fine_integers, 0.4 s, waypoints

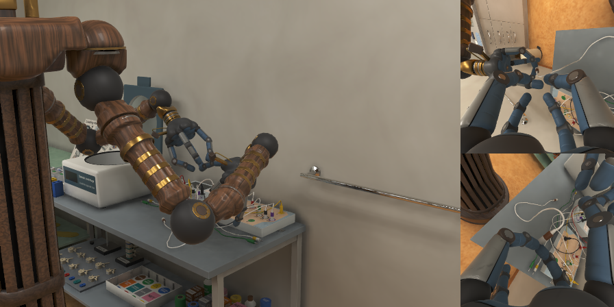R 497 -283 213, 0 71 -71, 100 -1 -1, 0, tips 0 -8 163, 113 0 178, 0 8 163, -113 0 178. L 498 -185 310, 0 -71 -71, -70 50 -50, 45, tips 0 32 179, 33 0 179, 0 -32 179, -32 0 179. Base. Camera -650 -1413 755, 71 66 -24, 68 -73 -1
49664,-28268,21277,-17705,-17491,-7259,0,0,-762,16334,11256,-29,17791,-36,775,16345,-11317,5,17827,49789,-18516,31011,10097,-24599,10167,4473,0,3214,17853,3258,-36,17903,-5,-3219,17867,-3211,10,17889,0,0,0

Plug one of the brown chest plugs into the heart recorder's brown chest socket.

49681,-28282,21314,-17712,-17485,-7264,17,0,145,15632,11356,-29,17791,-36,-622,15144,-11446,5,17773,49664,-23969,25712,10110,-24574,10208,4534,0,3232,17860,3191,-32,17910,-4,-3272,17906,-3245,10,17903,26,14,0
